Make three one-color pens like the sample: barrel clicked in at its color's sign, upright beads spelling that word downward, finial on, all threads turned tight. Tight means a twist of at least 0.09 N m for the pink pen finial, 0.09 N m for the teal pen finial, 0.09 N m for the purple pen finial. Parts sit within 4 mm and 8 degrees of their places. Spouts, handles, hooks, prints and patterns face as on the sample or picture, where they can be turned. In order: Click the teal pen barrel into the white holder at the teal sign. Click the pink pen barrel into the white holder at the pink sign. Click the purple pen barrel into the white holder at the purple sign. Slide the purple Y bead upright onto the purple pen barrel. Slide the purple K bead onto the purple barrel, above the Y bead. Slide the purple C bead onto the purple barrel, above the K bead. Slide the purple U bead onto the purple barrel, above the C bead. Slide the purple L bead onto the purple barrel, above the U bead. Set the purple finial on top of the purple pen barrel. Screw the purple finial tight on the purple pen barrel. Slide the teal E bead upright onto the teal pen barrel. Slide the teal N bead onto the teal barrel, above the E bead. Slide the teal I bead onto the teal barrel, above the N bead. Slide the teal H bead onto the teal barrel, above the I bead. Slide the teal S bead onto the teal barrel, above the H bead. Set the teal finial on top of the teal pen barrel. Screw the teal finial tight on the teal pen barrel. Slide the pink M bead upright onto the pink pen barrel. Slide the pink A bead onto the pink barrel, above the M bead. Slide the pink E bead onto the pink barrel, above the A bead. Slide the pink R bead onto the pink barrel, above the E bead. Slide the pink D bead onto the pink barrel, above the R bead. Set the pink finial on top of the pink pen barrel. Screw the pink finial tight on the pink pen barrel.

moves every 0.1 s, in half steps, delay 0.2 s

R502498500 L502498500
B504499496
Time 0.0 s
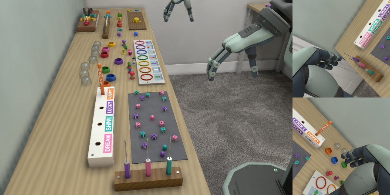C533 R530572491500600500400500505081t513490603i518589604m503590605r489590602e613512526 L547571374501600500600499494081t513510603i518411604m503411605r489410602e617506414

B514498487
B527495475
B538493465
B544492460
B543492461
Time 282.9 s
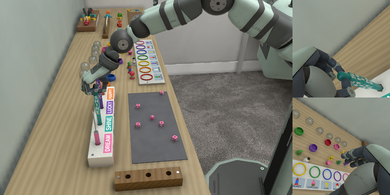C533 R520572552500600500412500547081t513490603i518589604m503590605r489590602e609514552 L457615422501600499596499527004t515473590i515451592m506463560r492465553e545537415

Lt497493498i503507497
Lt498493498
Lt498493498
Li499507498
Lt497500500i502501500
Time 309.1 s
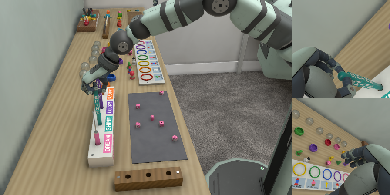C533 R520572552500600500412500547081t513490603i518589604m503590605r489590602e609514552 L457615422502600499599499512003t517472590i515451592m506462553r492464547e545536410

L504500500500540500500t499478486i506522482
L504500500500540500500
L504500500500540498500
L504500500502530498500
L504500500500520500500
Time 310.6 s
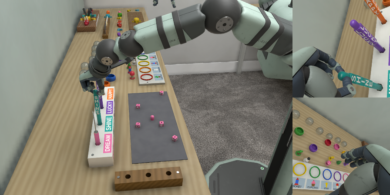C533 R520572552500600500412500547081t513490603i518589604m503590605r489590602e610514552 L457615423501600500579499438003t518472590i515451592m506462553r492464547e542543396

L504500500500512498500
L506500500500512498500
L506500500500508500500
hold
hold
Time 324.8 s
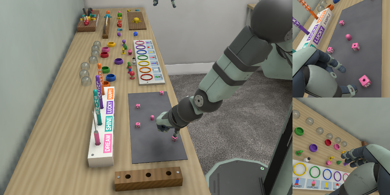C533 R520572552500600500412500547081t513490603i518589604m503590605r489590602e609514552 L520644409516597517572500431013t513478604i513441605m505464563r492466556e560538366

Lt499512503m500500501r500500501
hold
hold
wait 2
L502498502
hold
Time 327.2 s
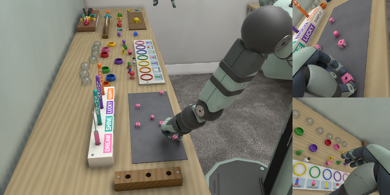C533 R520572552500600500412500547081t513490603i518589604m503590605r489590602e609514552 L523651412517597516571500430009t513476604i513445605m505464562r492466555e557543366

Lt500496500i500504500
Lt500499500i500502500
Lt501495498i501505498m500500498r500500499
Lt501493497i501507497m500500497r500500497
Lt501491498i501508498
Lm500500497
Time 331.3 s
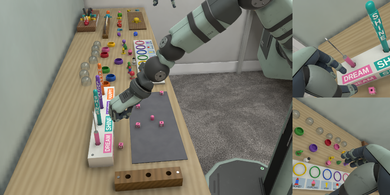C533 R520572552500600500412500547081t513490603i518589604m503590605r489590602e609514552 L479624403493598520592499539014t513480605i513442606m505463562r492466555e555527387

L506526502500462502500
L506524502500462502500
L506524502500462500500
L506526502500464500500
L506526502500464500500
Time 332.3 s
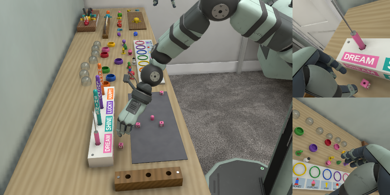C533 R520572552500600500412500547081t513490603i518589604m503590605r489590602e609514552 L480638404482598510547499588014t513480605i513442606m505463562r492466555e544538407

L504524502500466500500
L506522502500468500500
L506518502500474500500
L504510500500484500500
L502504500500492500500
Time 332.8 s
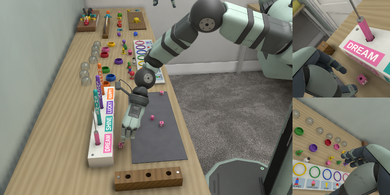C533 R520572552500600500412500547081t513490603i518589604m503590605r489590602e609514552 L481644404480598504517500599014t513480605i513442606m505463562r492466555e540548415

L502500498
hold
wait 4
L502498496
hold
hold
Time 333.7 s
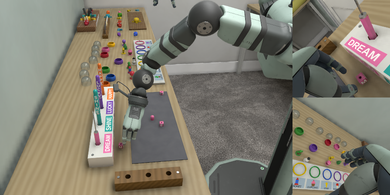C533 R520572552500600500412500547081t513490603i518589604m503590605r489590602e609514552 L481646404480598502512500599014t513480605i513442606m505463562r492466555e539551416

hold
L498506500
L492512502500498502500
L488522501
L486528499498498500500
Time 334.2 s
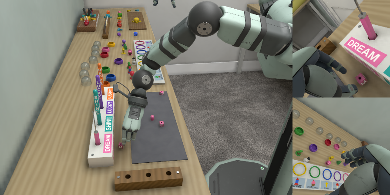C533 R520572552500600500412500547081t513490603i518589604m503590605r489590602e609514552 L481646404479598502512500599014t513480605i513442606m505463562r492466555e539552416

L490528500
L494520502
hold
hold
L502498498
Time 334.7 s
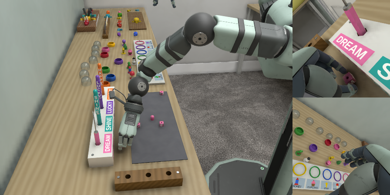C533 R520572552500600500412500547081t513490603i518589604m503590605r489590602e609514552 L477653404479598501510501599014t513480605i513442606m505463562r492466555e537559419

Lt500494500i500505500
Lt500492500i500507500
hold
Lt500493499i501507499
Lt500494499i501507499
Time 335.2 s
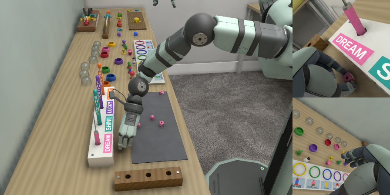C533 R520572552500600500412500547081t513490603i518589604m503590605r489590602e609514552 L477653404479598501510501599007t513474605i513446606m505463562r492466555e537560419

Lt500495498i501506498
Lt501492497i501509497m500500497r500500498
Li501508497
Lt501491498i501508498r500500497
Lm500500497
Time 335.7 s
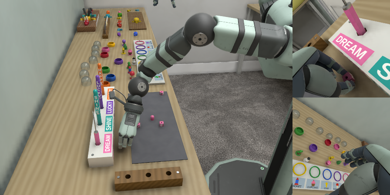C533 R520572552500600500412500547081t513490603i518589604m503590605r489590602e609514552 L477653404479598501510501599003t513472605i513449605m505463561r492466555e537560419

hold
Lm500500497r500500498
hold
L504492500
L504482500m500500498r500499498
L502464498500502500500
L500448498500506500500
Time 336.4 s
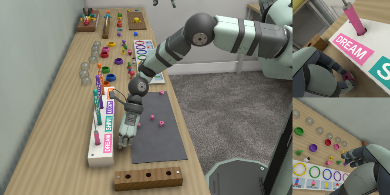C533 R520572552500600500412500547081t513490603i518589604m503590605r489590602e609514552 L478652404479598501510501599003t513472605i513449606m505463557r492466551e537559419

L500442496500514500500
L500450496500526500500m500499499r500499499
L500456496500534500500
L500458496500536500500
L500456498500536500500
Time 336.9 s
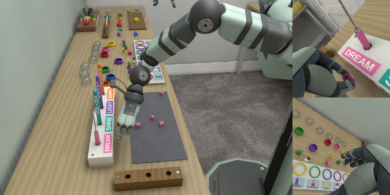C533 R520572552500600500412500547081t513490603i518589604m503590605r489590602e609514552 L477641404480598503521501598003t513472605i513449606m506463555r492465549e540548416

L498456498500536500500
L498454498502536500500
L498454496502536500500
L498454496500538500500
L498454498500538500500
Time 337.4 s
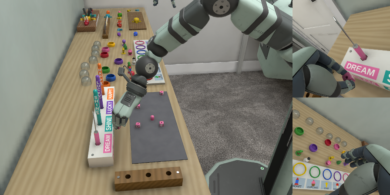C533 R520572552500600500412500547081t513490603i518589604m503590605r489590602e609514552 L477630404482598510551500586004t513472605i513449606m506462554r492464548e545535407

L498454498500536500500
L498454498500536500500
L498456496500536500500
L496458496500536500500
L492464496500536500500
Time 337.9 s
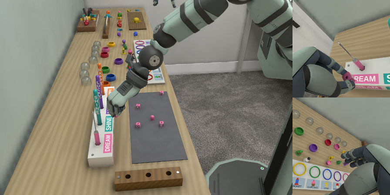C533 R520572552500600500412500547081t513490603i518589604m503590605r489590602e609514552 L476618404487598516577500564004t513472605i513449606m506462554r492464548e553526397

L490468496500536500500
L478474491500536500500
L461478484502536500500
L449488480502534500500
L445498477500532500500
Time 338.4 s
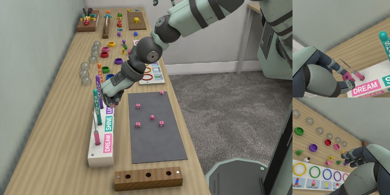C533 R520572552500600500412500547081t513490603i518589604m503590605r489590602e609514552 L473609403493598520594499535004t513472605i513449606m506462554r492464548e558523388

L453502482500526500500
L467502488500518500500
L484500493500510502500
hold
hold
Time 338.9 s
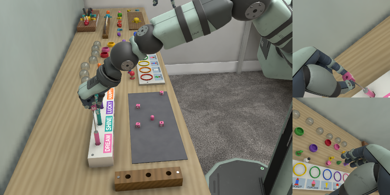C533 R520572552500600500412500547081t513490603i518589604m503590605r489590602e609514552 L460609398499598522599498510004t513472605i513449606m506462554r492464548e552533385

hold
hold
hold
L502498502
hold
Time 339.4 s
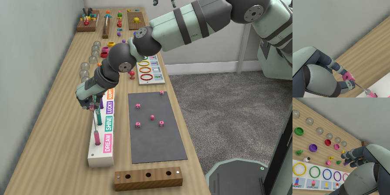C533 R520572552500600500412500547081t513490603i518589604m503590605r489590602e609514552 L459609398499598522600499509004t513472605i513449606m506462554r492464548e551533385

L504498502
hold
L502498502
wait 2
L502502498500498500500
L502506498500496500500
L502512498500496500500
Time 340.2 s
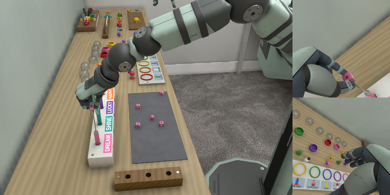C533 R520572552500600500412500547081t513490603i518589604m503590605r489590602e609514552 L459609398499598522600499509004t513472605i513449606m506462554r492464548e551533385

L502520500
L502536500
L502552500
L502566500
L502570500
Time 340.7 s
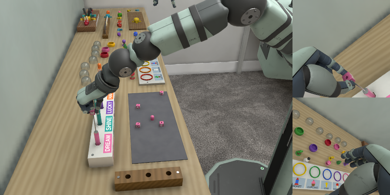C533 R520572552500600500412500547081t513490603i518589604m503590605r489590602e609514552 L459614398499598522599499511004t513472605i513449606m506462554r492464548e550536385

L502556500
L504536500
L504518500
L502510500t502493498i501506498
Lt500498499i500502499
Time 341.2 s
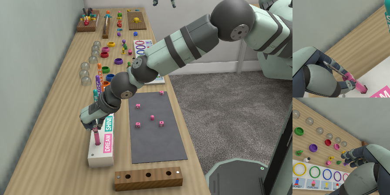C533 R520572552500600500412500547081t513490603i518589604m503590605r489590602e609514552 L459629398499598522599499511004t513472605i513449606m506462554r492464548e546544385

Lt500501500i500499500
hold
Lt500501500i500499500
Lt500501500i500499500
Lt500503500i500497500
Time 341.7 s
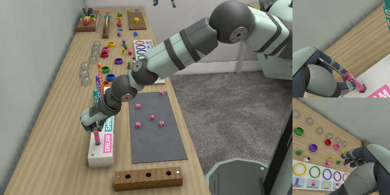C533 R520572552500600500412500547081t513490603i518589604m503590605r489590602e609514552 L459630398498598522599499511006t513474605i513448606m506462554r492464548e545545385

Lt500506500i500494500m500500502r500501502
Li500493500m500499503r500501504
Lm500501505r500501505
Li499498500m500500503r500501504
Lt500500499m500501504r500501503
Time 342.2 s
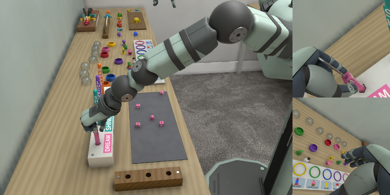C533 R520572552500600500412500547081t513490603i518589604m503590605r489590602e609514552 L459630398498598522599499511015t513480605i513442606m506462556r492465551e545545385

Lm500500502
hold
Lm500500502r500500501
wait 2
L504486500
L504472500
L502446502
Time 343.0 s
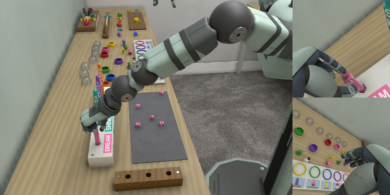C533 R520572552500600500412500547081t513490603i518589604m503590605r489590602e609514552 L459630398498598522599499511015t513480604i512441606m506463562r492467555e545545385

L502422502
L506406506
L511408517
L526444547498504500500
L540486578496510500500
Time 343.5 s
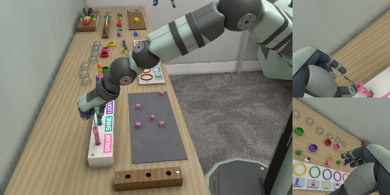C533 R520572552500600500412500547081t513490603i518589604m503590605r489590602e609514552 L459615398498598522599499511015t513480604i512441606m506463562r492466555e549536385

L548514592496512500500
L550522592498512500500
L554532587498512500500e499492526
L556540583496512500500e495498528
L557550575496512500500
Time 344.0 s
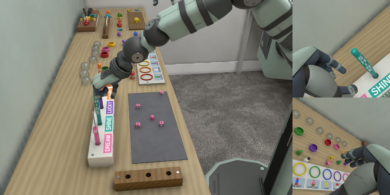C533 R520572552500600500412500547081t513490603i518589604m503590605r489590602e609514552 L469611416500598520600499504015t513480604i512441606m506463562r492466555e554527392

L555556571498512500500
L551562570498512500500
L547564572498512500500
L537566574496512500500
L529566575496514500500
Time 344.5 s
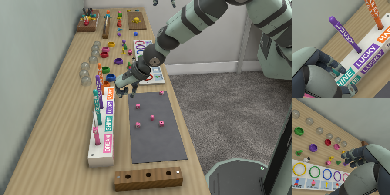C533 R520572552500600500412500547081t513490603i518589604m503590605r489590602e609514552 L483625436502599516600499493015t513480604i512441606m506463562r492466555e551528400

L523564571498514500500
L515558561498512500500
L510542545498508500500
L507524526498506500500
L505510512
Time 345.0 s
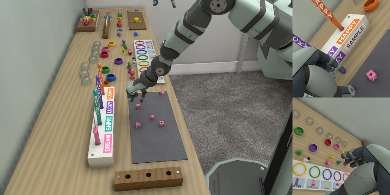C533 R520572552500600500412500547081t513490603i518589604m503590605r489590602e609514552 L490642454504599513598498481015t513480604i512441606m506463562r492466555e544537414

hold
hold
hold
hold
L500498498
L500498496
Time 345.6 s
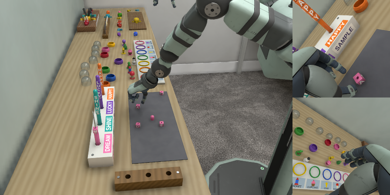C533 R520572552500600500412500547081t513490603i518589604m503590605r489590602e609514552 L491645458505599512598498478015t513480604i512441606m506463562r492466555e543540417

L500498494
hold
hold
L502498500
hold
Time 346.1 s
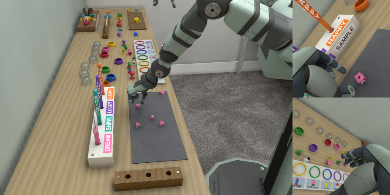C533 R520572552500600500412500547081t513490603i518589604m503590605r489590602e609514552 L491645457505599512598498479015t513480604i512441606m506463562r492466555e543540417

L502504504502498500500
L502512506
L502524508500498500500
L502530510500498502500
L502526510
L504518504500498500500
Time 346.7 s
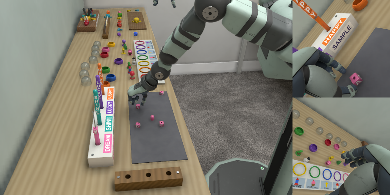C533 R520572552500600500412500547081t513490603i518589604m503590605r489590602e609514552 L491649459504599513598498480015t513480604i512441606m506463562r492466555e542542418

L502508500
hold
hold
Lt500499500i500504499
L502500500t500496500i501507499
Li501506500
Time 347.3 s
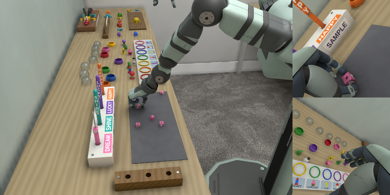C533 R520572552500600500412500547081t513490603i518589604m503590605r489590602e609514552 L491652460504599513598498481015t513480604i512441606m506463562r492466555e541546420

Lt500496500i501504500
L502498498t500497500i500504500
Lt500497500i500505500
Lt500497500
Lt500501500i500502500
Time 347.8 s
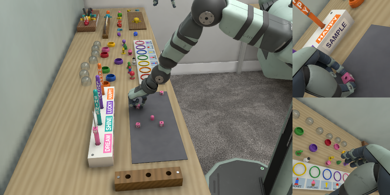C533 R520572552500600500412500547081t513490603i518589604m503590605r489590602e609514552 L491653461504599513598498481007t513475604i513449605m506463562r492466555e541546420

Lt500496499i501504498r500500499
Lt500493498i501506497m500500497r500500497
hold
Lt501492498i501506498
Li501506499m500500497r500500498
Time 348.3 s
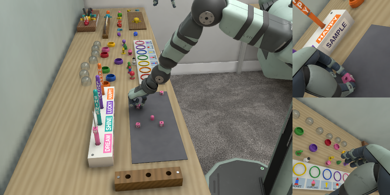C533 R520572552500600500412500547081t513490603i518589604m503590605r489590602e609514552 L491652460504599513598498481005t512475604i513451605m506463561r492466554e541546420

Lr500500498
Lm500500497r500500498
L502496498
L502486498m500500498r500499498
L500474496
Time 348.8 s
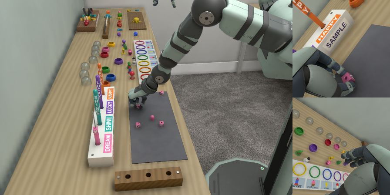C533 R520572552500600500412500547081t513490603i518589604m503590605r489590602e609514552 L491652460504599513598498481005t513474604i513450605m506463557r492466551e541546420

L495452486502498500500
L487436469502496500500
L478428449500494500500m500500499r500499499
L471430435500490500500
L467432426500488500500
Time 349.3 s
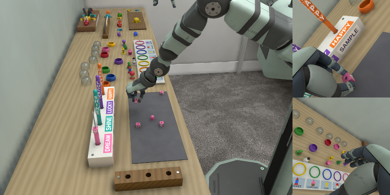C533 R520572552500600500412500547081t513490603i518589604m503590605r489590602e609514552 L489642456504599514598499483005t513474604i513451605m506463555r492465549e544539417

L466432424500490500500
L465430426500490500500
L465430426500488500500
L465430426498488500500
L467432426498490500500
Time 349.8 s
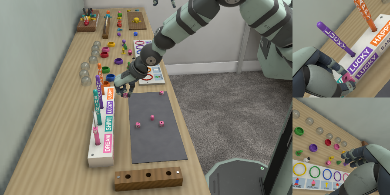C533 R520572552500600500412500547081t513490603i518589604m503590605r489590602e609514552 L479624438502599514600499492005t513474604i513451605m506463554r492465548e549529404

L466440422500490500500
L462448418500488500500
L458466412500488500500
L458486408500490500500
L460500414500492500500
